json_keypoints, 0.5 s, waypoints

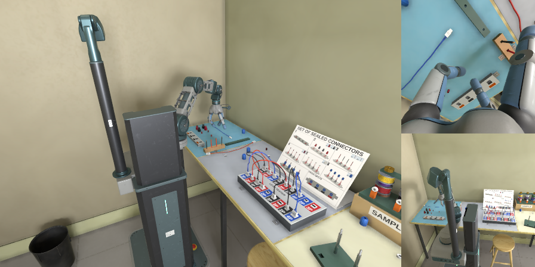R 292 -549 132, -1 1 -100, -2 100 2, 21, tips 0 -20 158, 124 0 138, 0 20 157, -124 0 138. Base. Camera -1062 148 731, 84 -35 -40, -41 -91 -5
{"arm": {"points": [293.5, -551.1, 251.6, 292.5, -569.8, 131.3, 291.8, -528.7, 131.9], "thumb": [0.0, -20.2, 157.7], "index": [124.1, 0.0, 138.0], "middle": [0.0, 19.9, 157.5], "ring": [-123.9, 0.0, 138.3]}, "base": [0.0, 0.0, 0.000]}

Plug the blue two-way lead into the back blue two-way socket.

{"arm": {"points": [286.4, -661.6, 168.2, 279.8, -682.0, 48.4, 279.3, -640.9, 48.5], "thumb": [0.0, -19.7, 157.6], "index": [124.3, 0.0, 137.7], "middle": [0.0, 19.2, 157.2], "ring": [-123.6, 0.0, 138.6]}}
